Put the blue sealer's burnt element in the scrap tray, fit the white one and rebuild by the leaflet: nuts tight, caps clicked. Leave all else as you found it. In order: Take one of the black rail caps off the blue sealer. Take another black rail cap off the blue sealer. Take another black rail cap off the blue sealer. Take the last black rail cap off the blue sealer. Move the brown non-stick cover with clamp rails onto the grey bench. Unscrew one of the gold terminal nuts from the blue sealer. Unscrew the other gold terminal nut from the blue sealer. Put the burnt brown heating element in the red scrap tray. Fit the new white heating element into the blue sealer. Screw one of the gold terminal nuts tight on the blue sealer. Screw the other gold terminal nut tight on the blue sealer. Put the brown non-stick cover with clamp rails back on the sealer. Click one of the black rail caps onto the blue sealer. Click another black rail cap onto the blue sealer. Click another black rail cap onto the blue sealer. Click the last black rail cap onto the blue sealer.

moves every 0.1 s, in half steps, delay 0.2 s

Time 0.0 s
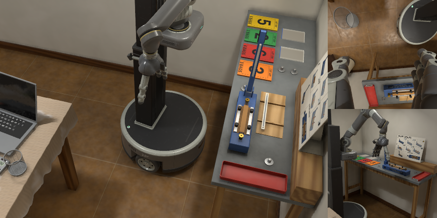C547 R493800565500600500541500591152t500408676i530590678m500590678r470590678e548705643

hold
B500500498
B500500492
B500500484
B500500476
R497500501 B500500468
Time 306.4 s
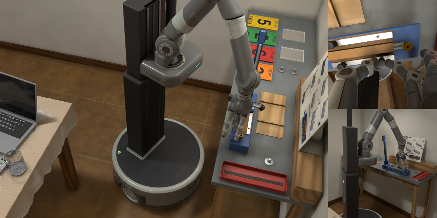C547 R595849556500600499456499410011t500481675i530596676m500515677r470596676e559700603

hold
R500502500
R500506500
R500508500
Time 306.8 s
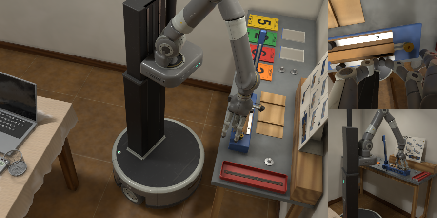C547 R595850556500600499455499410011t500481675i530595676m500515677r470595676e560701603

R500510500
R500510500
hold
R500504500
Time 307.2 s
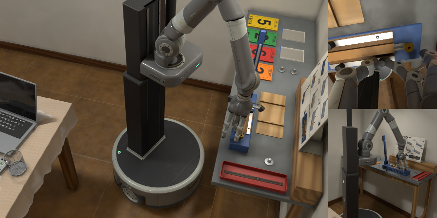C547 R595850556500600499455499410011t500481675i530595676m500515677r470595676e560701602

R500500500
R500496500
R500494500
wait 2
Rt500511496m500483493
Rt500500499m500499500
Rt500499500m500501500
Rt500498500m500502500
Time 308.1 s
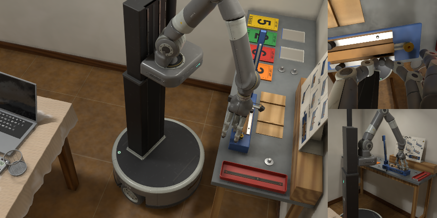C547 R595850556500600499456499410012t500480675i530595676m500516678r470595676e560701603

Rt500497500m500503499
R500500500t500495500i500509496m500506499r500509496
Ri500516491m500505500r500519490
Ri500517490r500520488
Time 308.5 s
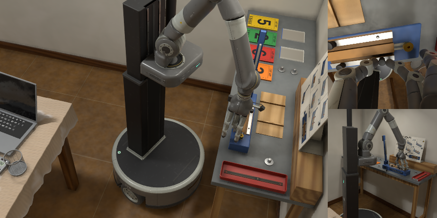C547 R595849556500600499456499410017t500478675i530595676m500518678r470595676e559700603

R500498500t500497500i500516489m500503500r500516489
R499482502i500512492m500503500r500512491
R500466507i500509494r500509493
R500456533i500507495
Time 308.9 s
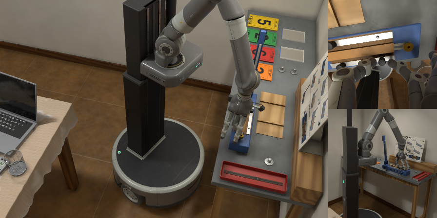C547 R595849556500600499456499410026t500474676i530613666m500523678r470615664e559700603

R499458564
R497472593i500502498r500501499
R495490614
R496512619502500501500
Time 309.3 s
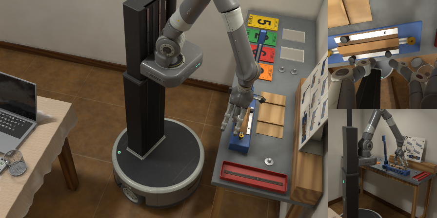C547 R595841563500600499455499410030t500472676i530624658m500526678r470624658e551695610

R498532613i500503497
R499562585
R499584557
R499578528
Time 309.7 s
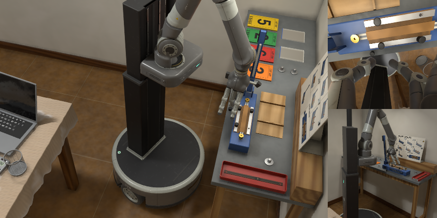C547 R595843589500600499455499411030t500472676i530622659m500526678r470624657e546693618

R498558511
R499530502
R499510497
hold
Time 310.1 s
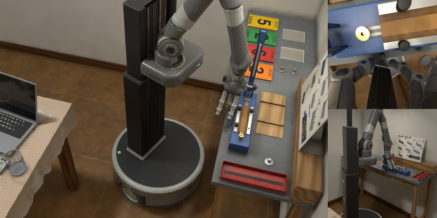C547 R594859597499600499455499410030t500472676i530622659m500526678r470624657e561699618

hold
R501510498
R501522498500502500500
R501528498
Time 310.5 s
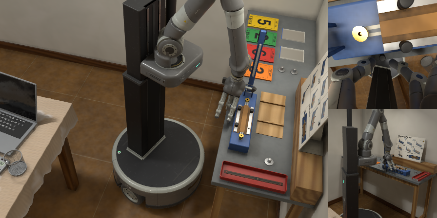C547 R594860597500600500455500410030t500472676i530622659m500526678r470624657e562700617

R500526500t500503500i500502498m500497500
R500514500500498500500t500504500m500496500
Rt500504500m500496500
Rt500504500i500503497m500496500
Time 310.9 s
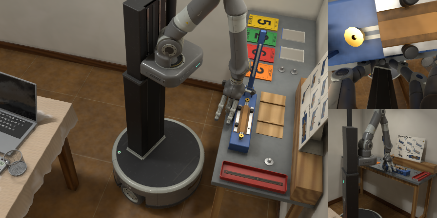C547 R594865596499600500455499411029t500473676i530622659m500525678r470624657e567703615

R499500502500504500500t500504500m500496500
R500500500500502500500t500504500m500496500
Rt500504500m500496500
Rt500504500m500496500
